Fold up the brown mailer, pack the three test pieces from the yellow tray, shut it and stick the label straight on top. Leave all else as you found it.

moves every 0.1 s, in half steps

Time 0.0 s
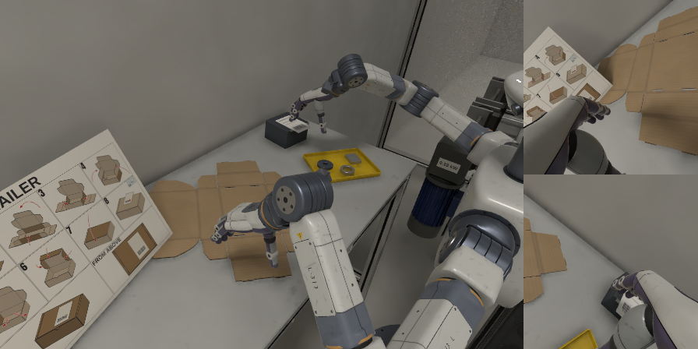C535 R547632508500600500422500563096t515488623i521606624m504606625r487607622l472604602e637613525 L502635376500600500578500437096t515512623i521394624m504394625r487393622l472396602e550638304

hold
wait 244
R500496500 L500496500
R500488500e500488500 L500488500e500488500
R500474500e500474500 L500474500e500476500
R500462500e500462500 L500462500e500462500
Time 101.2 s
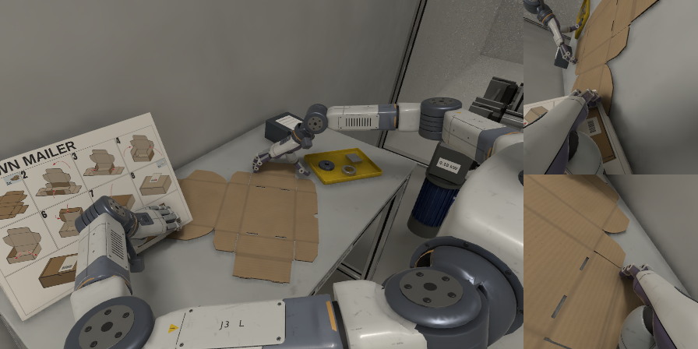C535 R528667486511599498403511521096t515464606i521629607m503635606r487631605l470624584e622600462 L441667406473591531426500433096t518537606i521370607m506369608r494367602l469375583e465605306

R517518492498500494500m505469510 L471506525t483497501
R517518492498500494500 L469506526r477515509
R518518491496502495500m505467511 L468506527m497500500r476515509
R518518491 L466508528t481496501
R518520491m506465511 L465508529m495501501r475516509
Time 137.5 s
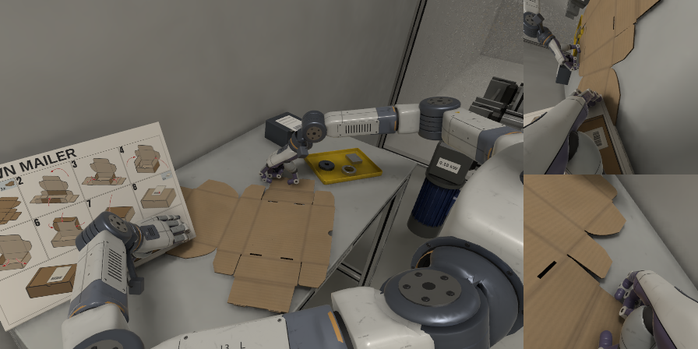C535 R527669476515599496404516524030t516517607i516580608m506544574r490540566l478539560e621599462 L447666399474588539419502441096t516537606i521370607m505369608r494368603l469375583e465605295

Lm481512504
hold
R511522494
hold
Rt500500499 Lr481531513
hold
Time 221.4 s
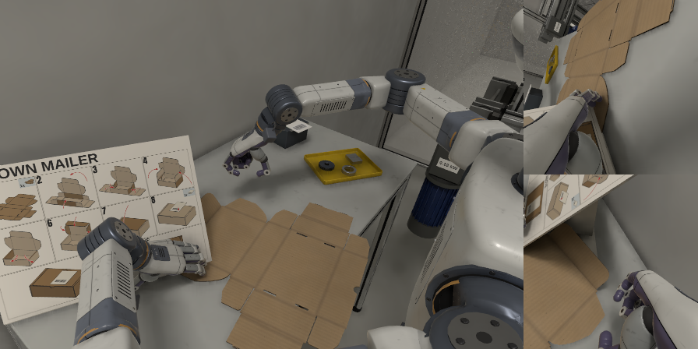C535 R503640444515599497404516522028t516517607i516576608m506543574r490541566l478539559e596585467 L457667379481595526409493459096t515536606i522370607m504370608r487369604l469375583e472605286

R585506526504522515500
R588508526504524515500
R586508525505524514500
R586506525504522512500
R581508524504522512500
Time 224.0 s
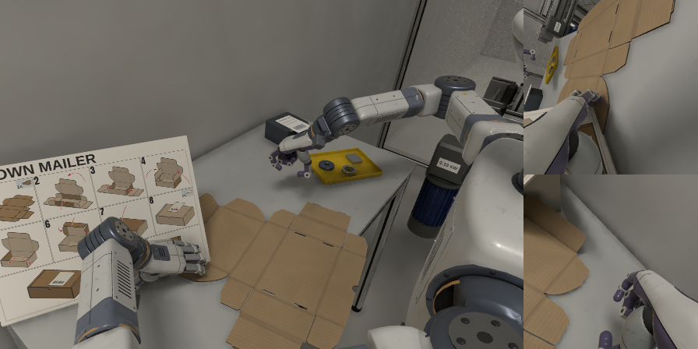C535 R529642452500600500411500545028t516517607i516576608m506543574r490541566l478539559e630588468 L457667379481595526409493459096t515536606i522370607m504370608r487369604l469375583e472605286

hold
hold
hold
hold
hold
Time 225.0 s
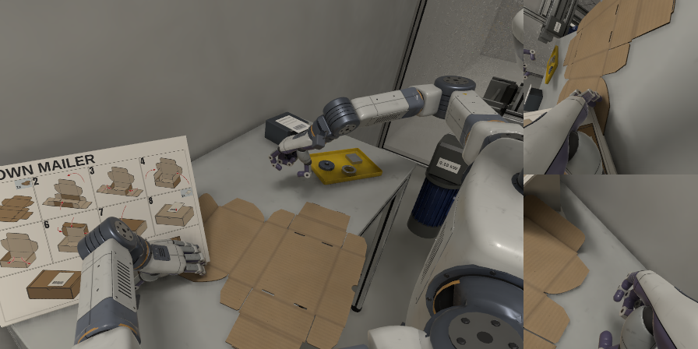C535 R529642452500600500411500545028t516517607i516576608m506543574r490541566l478539559e630588468 L457667379481595526409493459096t515536606i522370607m504370608r487369604l469375583e472605286

hold
hold
hold
hold
hold
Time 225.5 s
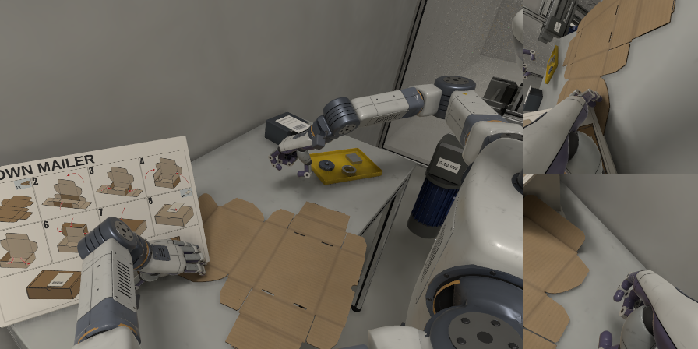C535 R529642452500600500411500545028t516517607i516576608m506543574r490541566l478539559e630588468 L457667379481595526409493459096t515536606i522370607m504370608r487369604l469375583e472605286

hold
hold
hold
hold
hold
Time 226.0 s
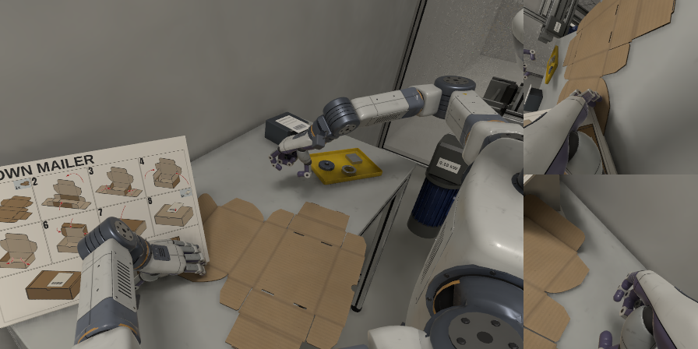C535 R529642452500600500411500545028t516517607i516576608m506543574r490541566l478539559e630588468 L457667379481595526409493459096t515536606i522370607m504370608r487369604l469375583e472605286

hold
hold
hold
hold
hold
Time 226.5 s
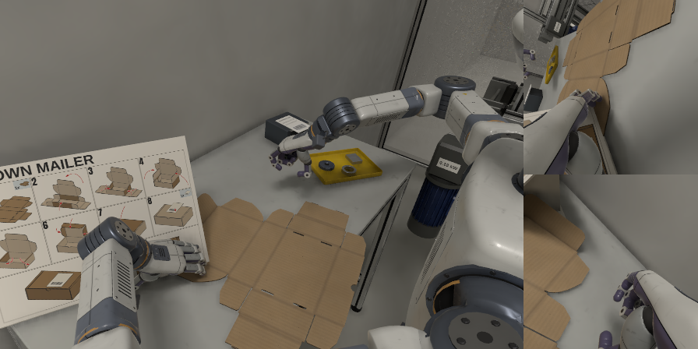C535 R529642452500600500411500545028t516517607i516576608m506543574r490541566l478539559e630588468 L457667379481595526409493459096t515536606i522370607m504370608r487369604l469375583e472605286

hold
hold
hold
hold
hold
hold
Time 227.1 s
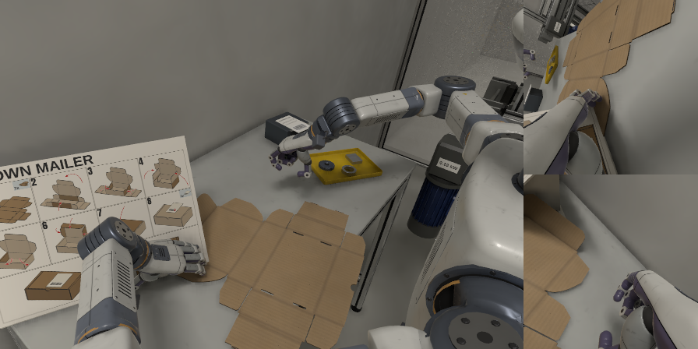C535 R529642452500600500411500545028t516517607i516576608m506543574r490541566l478539559e630588468 L457667379481595526409493459096t515536606i522370607m504370608r487369604l469375583e472605286

hold
hold
hold
hold
hold
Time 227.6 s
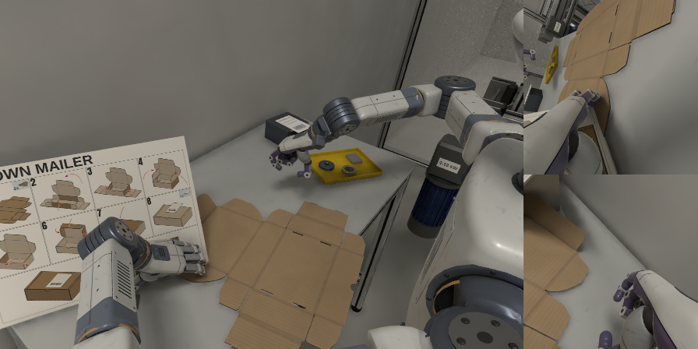C535 R529642452500600500411500545028t516517607i516576608m506543574r490541566l478539559e630588468 L457667379481595526409493459096t515536606i522370607m504370608r487369604l469375583e472605286

hold
hold
hold
hold
hold
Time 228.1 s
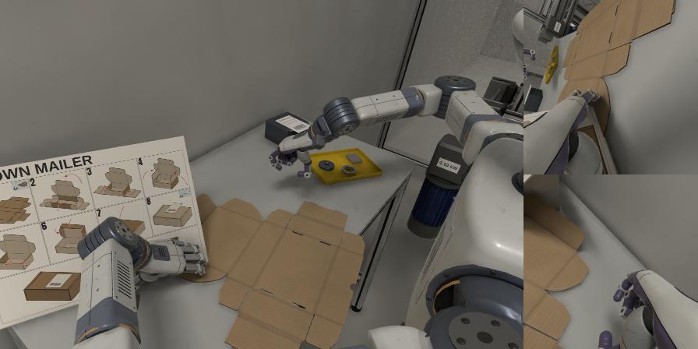C535 R529642452500600500411500545028t516517607i516576608m506543574r490541566l478539559e630588468 L457667379481595526409493459096t515536606i522370607m504370608r487369604l469375583e472605286

hold
hold
hold
hold
hold
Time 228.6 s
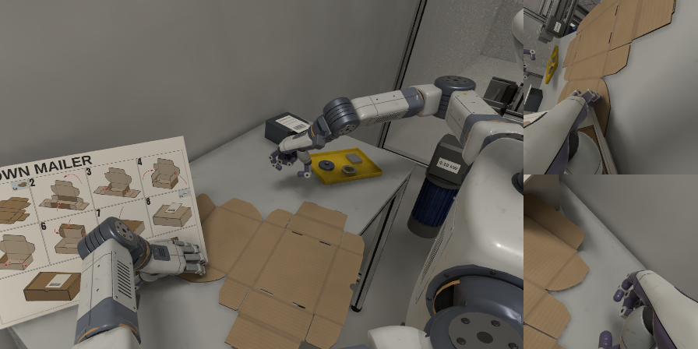C535 R529642452500600500411500545028t516517607i516576608m506543574r490541566l478539559e630588468 L457667379481595526409493459096t515536606i522370607m504370608r487369604l469375583e472605286

hold
hold
hold
hold
hold
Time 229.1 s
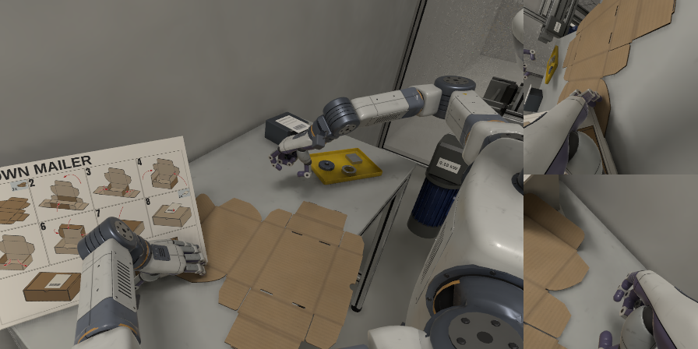C535 R529642452500600500411500545028t516517607i516576608m506543574r490541566l478539559e630588468 L457667379481595526409493459096t515536606i522370607m504370608r487369604l469375583e472605286

hold
hold
hold
hold
hold
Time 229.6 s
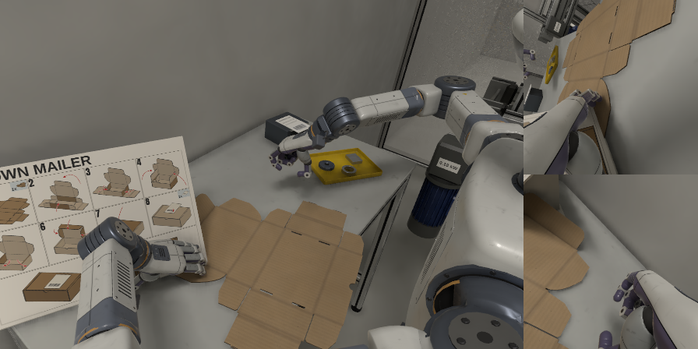C535 R529642452500600500411500545028t516517607i516576608m506543574r490541566l478539559e630588468 L457667379481595526409493459096t515536606i522370607m504370608r487369604l469375583e472605286

hold
hold
hold
hold
hold
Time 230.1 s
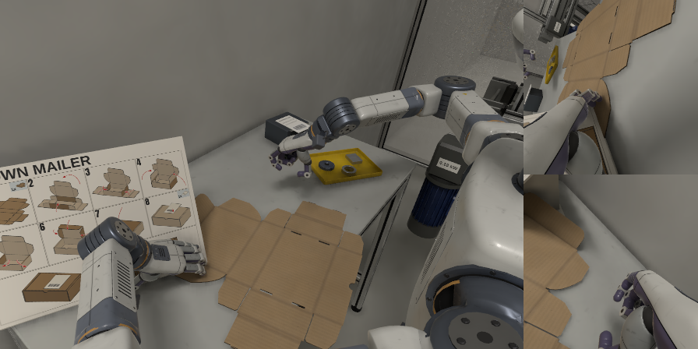C535 R529642452500600500411500545028t516517607i516576608m506543574r490541566l478539559e630588468 L457667379481595526409493459096t515536606i522370607m504370608r487369604l469375583e472605286

hold
hold
hold
hold
hold
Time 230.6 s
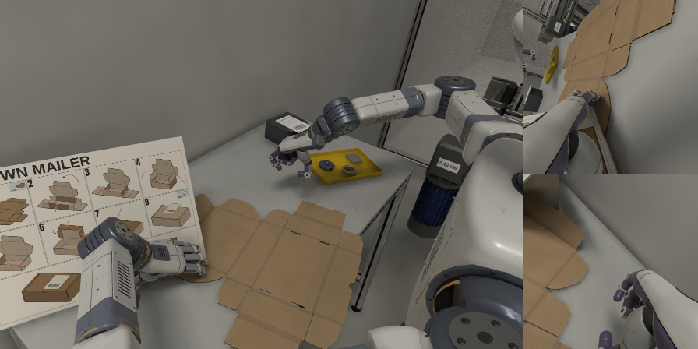C535 R529642452500600500411500545028t516517607i516576608m506543574r490541566l478539559e630588468 L457667379481595526409493459096t515536606i522370607m504370608r487369604l469375583e472605286

hold
hold
hold
hold
hold
hold
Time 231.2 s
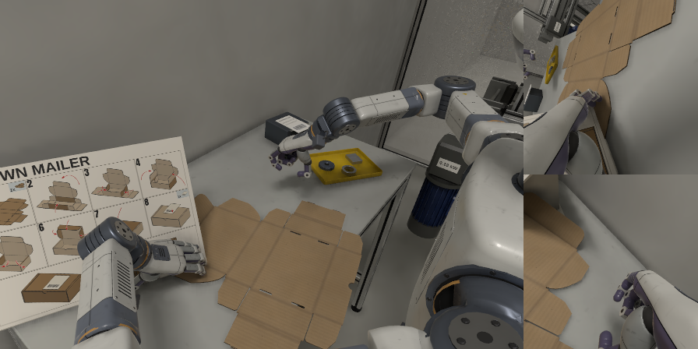C535 R529642452500600500411500545028t516517607i516576608m506543574r490541566l478539559e630588468 L457667379481595526409493459096t515536606i522370607m504370608r487369604l469375583e472605286

hold
hold
hold
hold
hold
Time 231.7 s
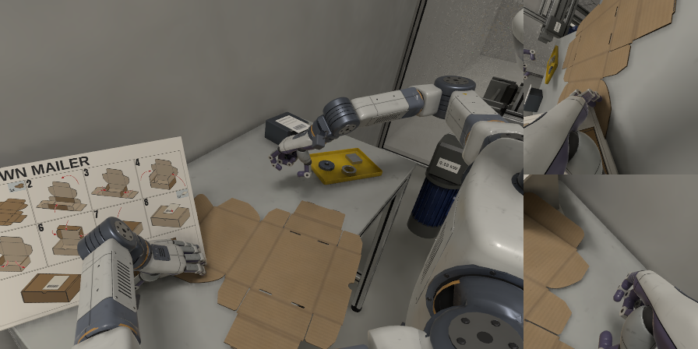C535 R529642452500600500411500545028t516517607i516576608m506543574r490541566l478539559e630588468 L457667379481595526409493459096t515536606i522370607m504370608r487369604l469375583e472605286

hold
hold
hold
hold
hold
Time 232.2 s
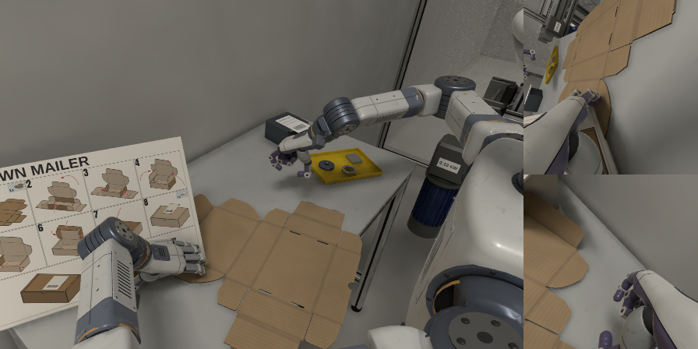C535 R529642452500600500411500545028t516517607i516576608m506543574r490541566l478539559e630588468 L457667379481595526409493459096t515536606i522370607m504370608r487369604l469375583e472605286

hold
hold
hold
hold
hold
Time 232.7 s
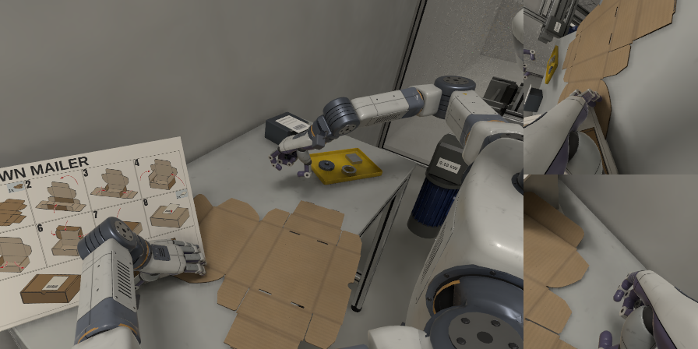C535 R529642452500600500411500545028t516517607i516576608m506543574r490541566l478539559e630588468 L457667379481595526409493459096t515536606i522370607m504370608r487369604l469375583e472605286

hold
hold
hold
hold
hold
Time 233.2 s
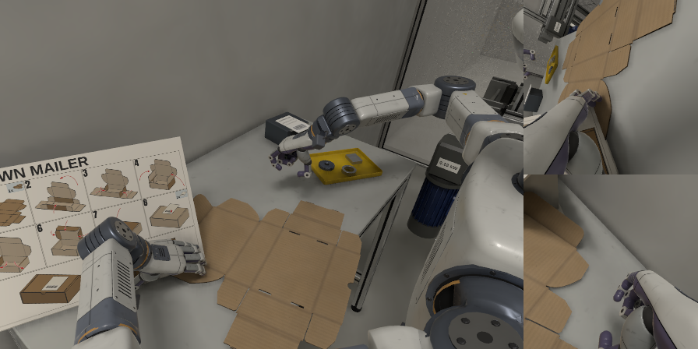C535 R529642452500600500411500545028t516517607i516576608m506543574r490541566l478539559e630588468 L457667379481595526409493459096t515536606i522370607m504370608r487369604l469375583e472605286

hold
hold
hold
hold
hold
hold
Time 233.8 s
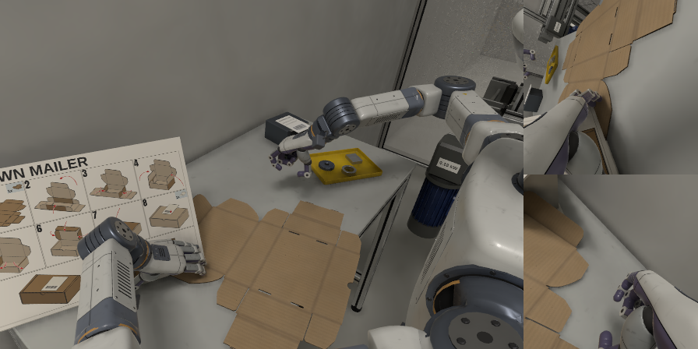C535 R529642452500600500411500545028t516517607i516576608m506543574r490541566l478539559e630588468 L457667379481595526409493459096t515536606i522370607m504370608r487369604l469375583e472605286

hold
hold
hold
hold
hold
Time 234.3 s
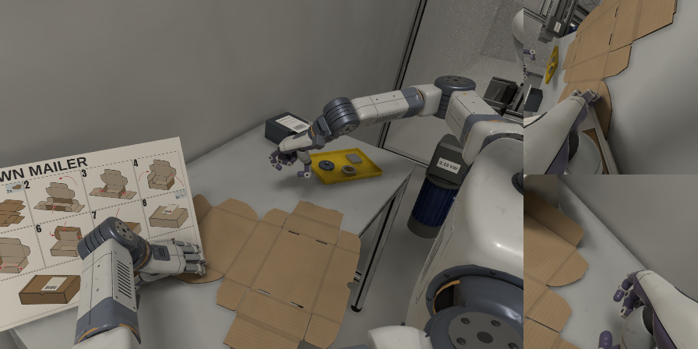C535 R529642452500600500411500545028t516517607i516576608m506543574r490541566l478539559e630588468 L457667379481595526409493459096t515536606i522370607m504370608r487369604l469375583e472605286

hold
hold
hold
hold
hold
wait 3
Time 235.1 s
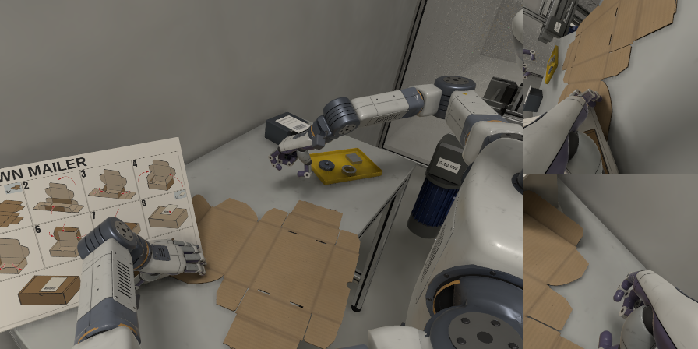C535 R529642452500600500411500545028t516517607i516576608m506543574r490541566l478539559e630588468 L457667379481595526409493459096t515536606i522370607m504370608r487369604l469375583e472605286

hold
hold
hold
hold
hold
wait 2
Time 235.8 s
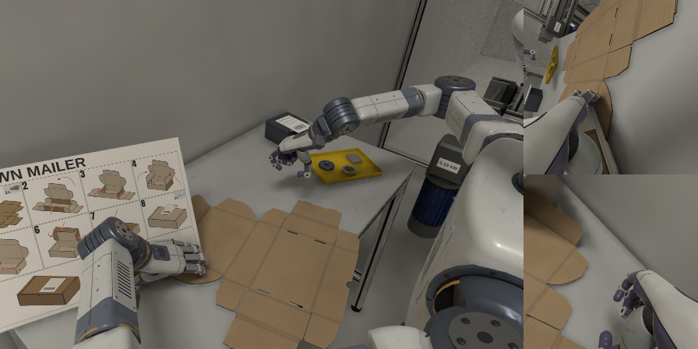C535 R529642452500600500411500545028t516517607i516576608m506543574r490541566l478539559e630588468 L457667379481595526409493459096t515536606i522370607m504370608r487369604l469375583e472605286

hold
hold
hold
hold
hold
hold
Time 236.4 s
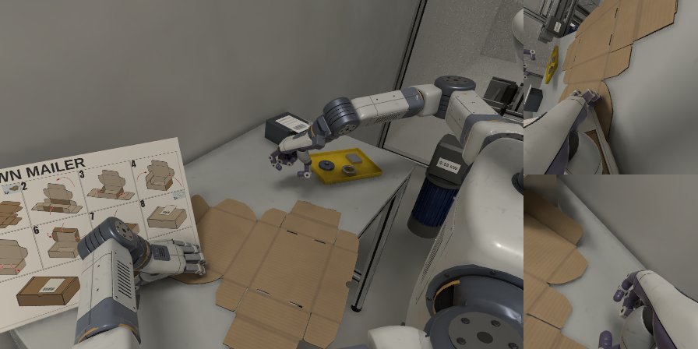C535 R529642452500600500411500545028t516517607i516576608m506543574r490541566l478539559e630588468 L457667379481595526409493459096t515536606i522370607m504370608r487369604l469375583e472605286

hold
hold
hold
hold
hold
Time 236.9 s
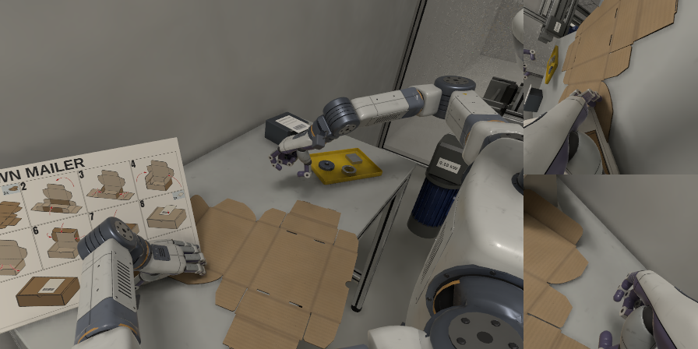C535 R529642452500600500411500545028t516517607i516576608m506543574r490541566l478539559e630588468 L457667379481595526409493459096t515536606i522370607m504370608r487369604l469375583e472605286

hold
hold
hold
hold
hold
hold
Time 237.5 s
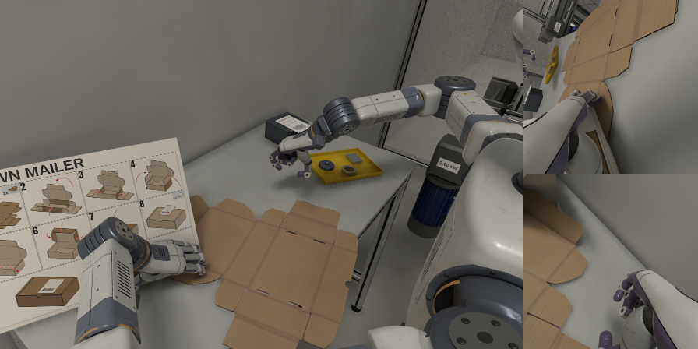C535 R529642452500600500411500545028t516517607i516576608m506543574r490541566l478539559e630588468 L457667379481595526409493459096t515536606i522370607m504370608r487369604l469375583e472605286

hold
hold
hold
hold
hold
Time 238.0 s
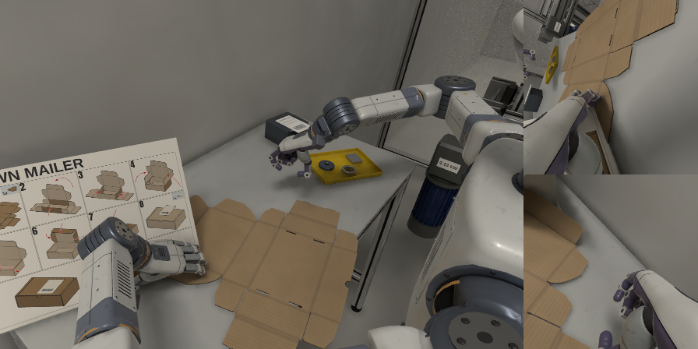C535 R529642452500600500411500545028t516517607i516576608m506543574r490541566l478539559e630588468 L457667379481595526409493459096t515536606i522370607m504370608r487369604l469375583e472605286

hold
hold
hold
hold
hold
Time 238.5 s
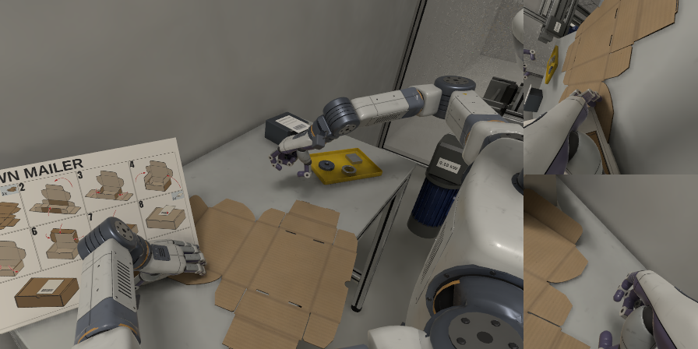C535 R529642452500600500411500545028t516517607i516576608m506543574r490541566l478539559e630588468 L457667379481595526409493459096t515536606i522370607m504370608r487369604l469375583e472605286

hold
hold
hold
hold
hold
hold
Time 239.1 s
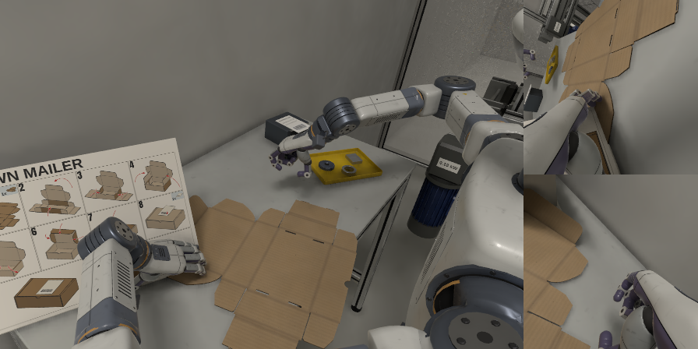C535 R529642452500600500411500545028t516517607i516576608m506543574r490541566l478539559e630588468 L457667379481595526409493459096t515536606i522370607m504370608r487369604l469375583e472605286

hold
hold
hold
hold
hold
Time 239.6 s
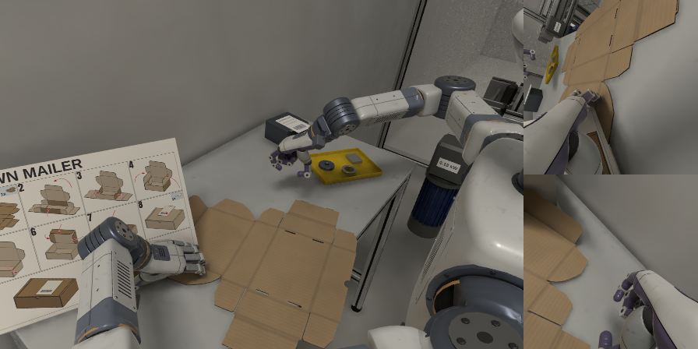C535 R529642452500600500411500545028t516517607i516576608m506543574r490541566l478539559e630588468 L457667379481595526409493459096t515536606i522370607m504370608r487369604l469375583e472605286

hold
hold
hold
hold
hold
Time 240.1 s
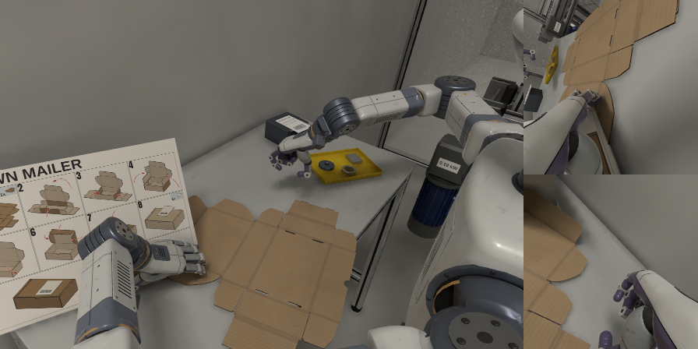C535 R529642452500600500411500545028t516517607i516576608m506543574r490541566l478539559e630588468 L457667379481595526409493459096t515536606i522370607m504370608r487369604l469375583e472605286

hold
hold
hold
hold
hold
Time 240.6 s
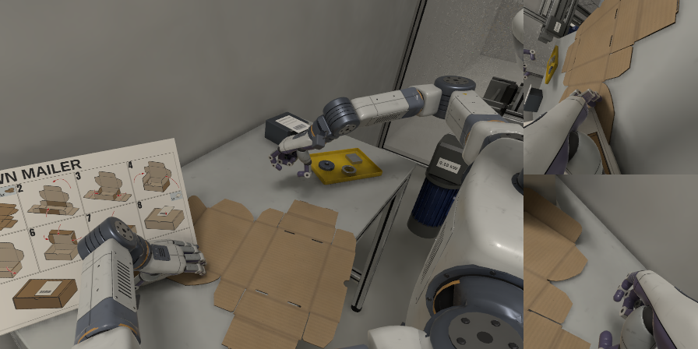C535 R529642452500600500411500545028t516517607i516576608m506543574r490541566l478539559e630588468 L457667379481595526409493459096t515536606i522370607m504370608r487369604l469375583e472605286

hold
hold
hold
hold
hold
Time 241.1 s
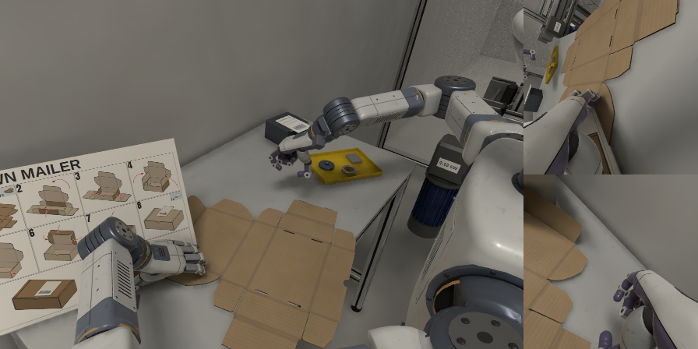C535 R529642452500600500411500545028t516517607i516576608m506543574r490541566l478539559e630588468 L457667379481595526409493459096t515536606i522370607m504370608r487369604l469375583e472605286

hold
hold
hold
hold
hold
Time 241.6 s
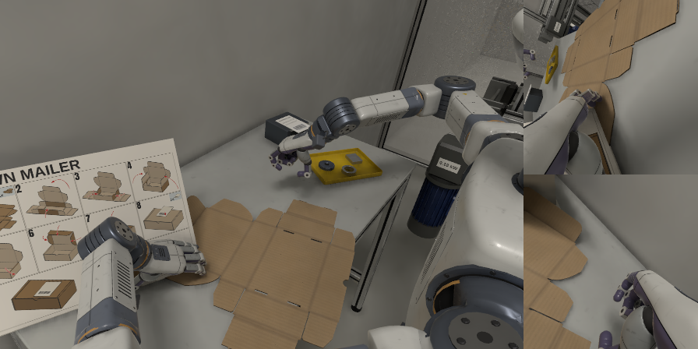C535 R529642452500600500411500545028t516517607i516576608m506543574r490541566l478539559e630588468 L457667379481595526409493459096t515536606i522370607m504370608r487369604l469375583e472605286

hold
hold
hold
hold
hold
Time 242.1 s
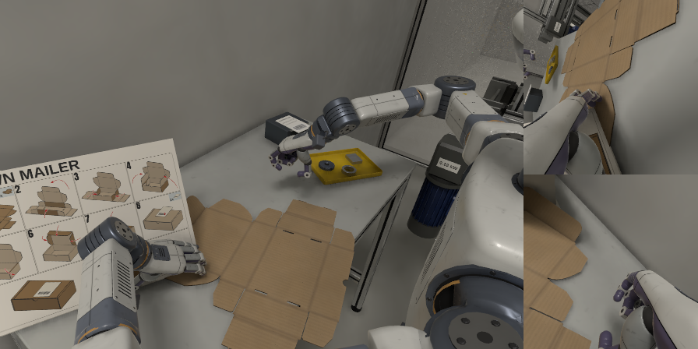C535 R529642452500600500411500545028t516517607i516576608m506543574r490541566l478539559e630588468 L457667379481595526409493459096t515536606i522370607m504370608r487369604l469375583e472605286

hold
hold
hold
hold
L493490490498500504500
L487484482496500508500
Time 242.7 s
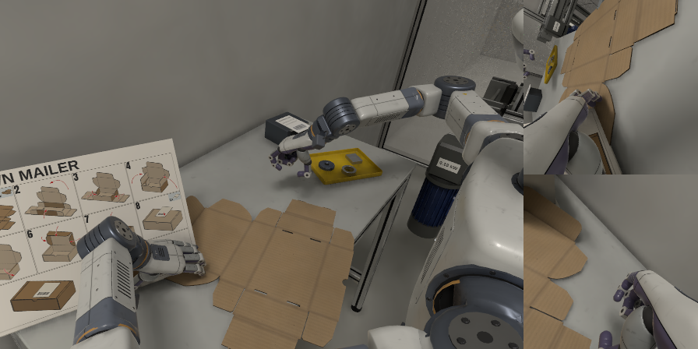C535 R529642452500600500411500545028t516517607i516576608m506543574r490541566l478539559e630588468 L456666378479595525409491459096t515536606i522370607m504370608r487369604l469375583e472605286

L487486482
L492498489498500504500
L494508495
L496516498498498501500
L500520500
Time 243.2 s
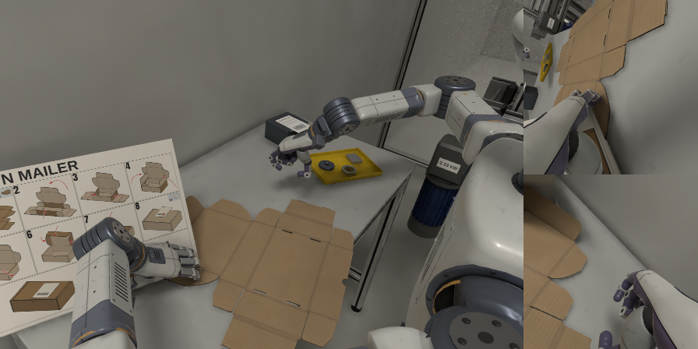C535 R529642452500600500411500545028t516517607i516576608m506543574r490541566l478539559e630588468 L455667376477594523410488458096t515536606i521370607m504370608r487369604l469375583e472604284

L500518500
L500514500
hold
Li501502501
hold
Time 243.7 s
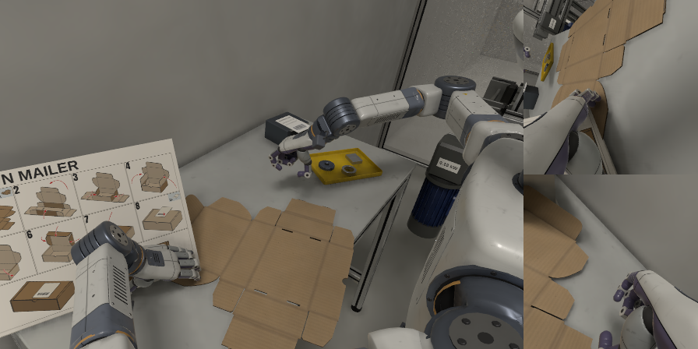C535 R529642452500600500411500545028t516517607i516576608m506543574r490541566l478539559e630588468 L454668375478595524410490458096t515536606i520369606m504369608r487369604l469375583e472605284

hold
Li501502502
L501508502i502503502
hold
hold
Li502503503
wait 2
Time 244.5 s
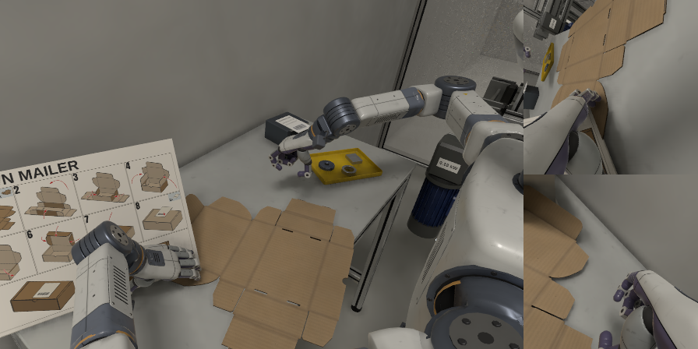C535 R529642452500600500411500545028t516517607i516576608m506543574r490541566l478539559e630588468 L455668376478595524410490458096t515536606i520369606m504369608r487369604l469375583e472605284

Li502504503
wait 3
Li503504504
hold
hold
Li503505503
hold
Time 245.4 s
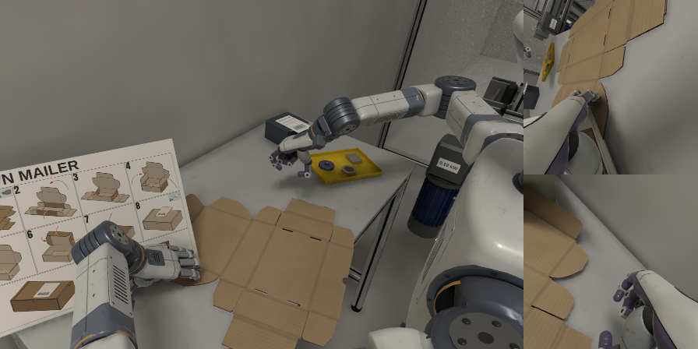C535 R529642452500600500411500545028t516517607i516576608m506543574r490541566l478539559e630588468 L455667376478595524410490458096t515536606i521370607m504370608r487369604l469375583e472605284

hold
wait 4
Li503505504
hold
hold
Li503506504
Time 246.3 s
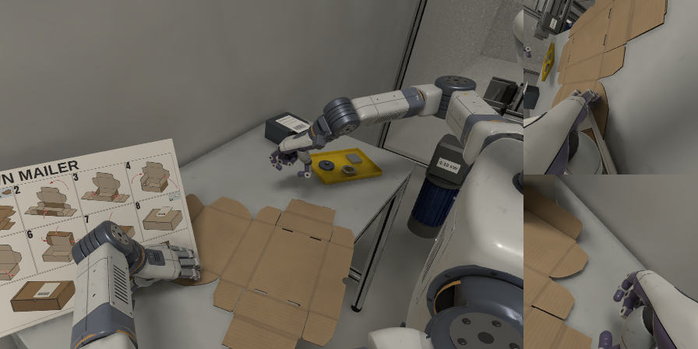C535 R529642452500600500411500545028t516517607i516576608m506543574r490541566l478539559e630588468 L455667376478595524410490458096t515536606i521370607m504370608r487369604l469375583e472605284

hold
hold
hold
hold
hold
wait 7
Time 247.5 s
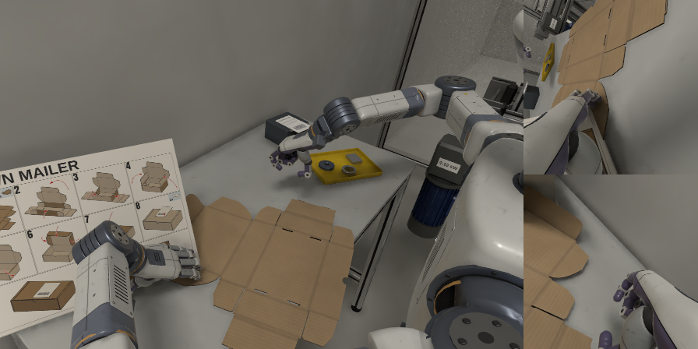C535 R529642452500600500411500545028t516517607i516576608m506543574r490541566l478539559e630588468 L455667376478595524410490458096t515536606i521370607m504370608r487369604l469375583e472605284

hold
hold
hold
Li503506504
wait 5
Li503507504
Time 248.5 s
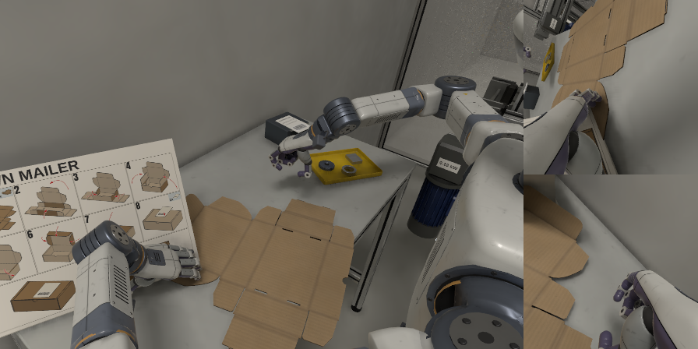C535 R529642452500600500411500545028t516517607i516576608m506543574r490541566l478539559e630588468 L455667376478595524410490458096t515536606i521370607m504370608r487369604l469375583e472605284

hold
L499510498
hold
hold
hold
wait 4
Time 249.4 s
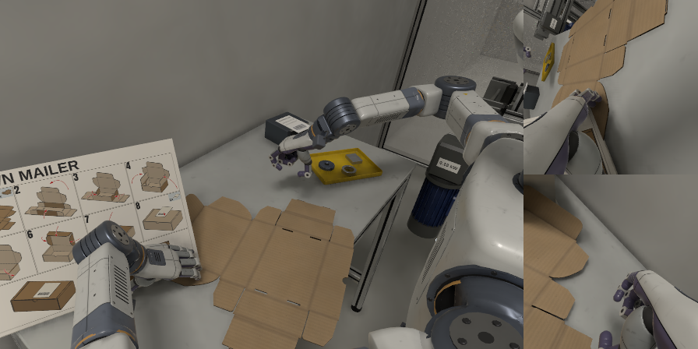C535 R529642452500600500411500545028t516517607i516576608m506543574r490541566l478539559e630588468 L455667376478595524410490458096t515536606i521370607m504370608r487369604l469375583e472605284

Li502506505
hold
hold
hold
Li503506504
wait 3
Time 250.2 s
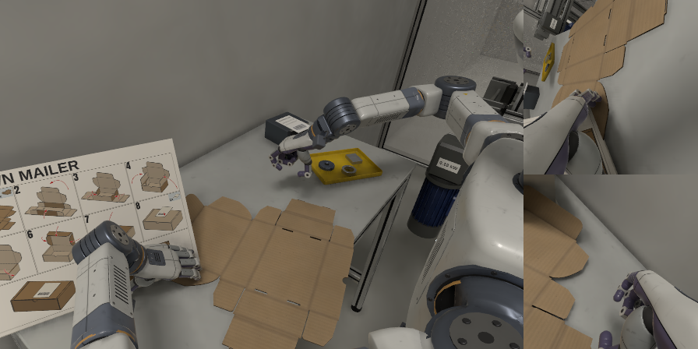C535 R529642452500600500411500545028t516517607i516576608m506543574r490541566l478539559e630588468 L455667376478595524410490458096t515536606i521370607m504370608r487369604l469375583e472605284

hold
hold
hold
hold
hold
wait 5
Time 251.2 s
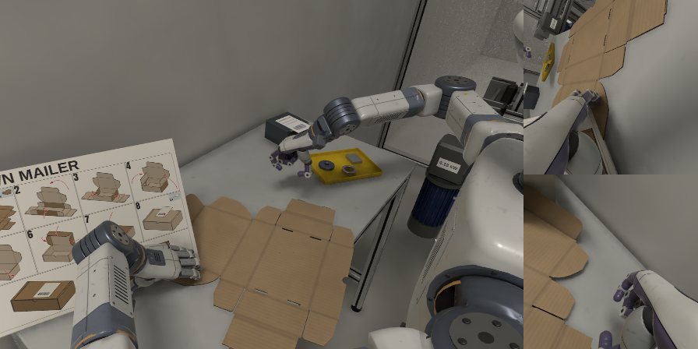C535 R529642452500600500411500545028t516517607i516576608m506543574r490541566l478539559e630588468 L455667376478595524410490458096t515536606i521370607m504370608r487369604l469375583e472605284

hold
Li503507504
hold
hold
hold
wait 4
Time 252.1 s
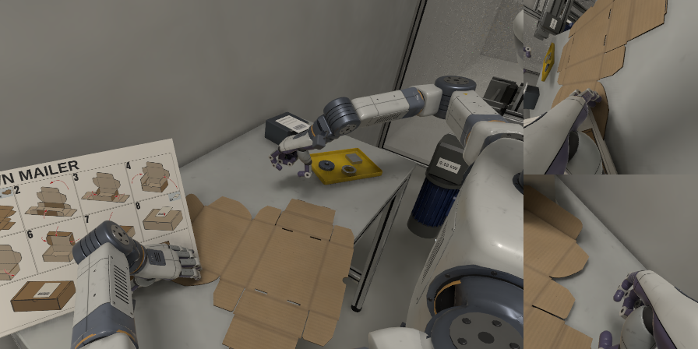C535 R529642452500600500411500545028t516517607i516576608m506543574r490541566l478539559e630588468 L455668376478595524410490458096t515536606i521370607m504370608r487369604l469375583e472605284

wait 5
Li504506505
hold
hold
hold
hold
